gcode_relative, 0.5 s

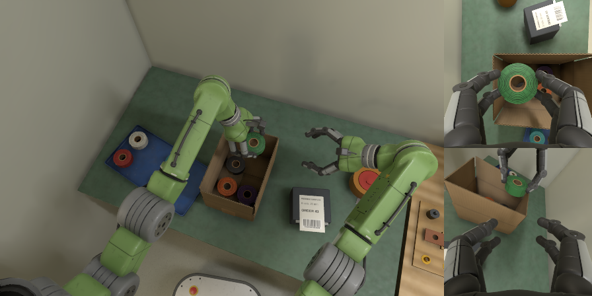R 578 -260 1113, 26 79 -56, 91 0 43, 66, tips 19 -41 147, 18 41 147, -18 41 147, -18 -41 146. L 586 -91 1097, 2 -39 -92, -97 20 -10, 57, tips 19 36 146, 18 -37 146, -18 -35 146, -18 34 146. Base. Camera 189 -119 1901, 41 13 -90, 16 -98 -6

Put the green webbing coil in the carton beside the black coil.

T1 G91 G1 X0.0 Y0.0 Z0.0 A0.0 B0.0 C0.0 S66.5
T2 G91 G1 X-8.1 Y-7.7 Z-74.5 A0.7 B3.3 C0.0 S42.1
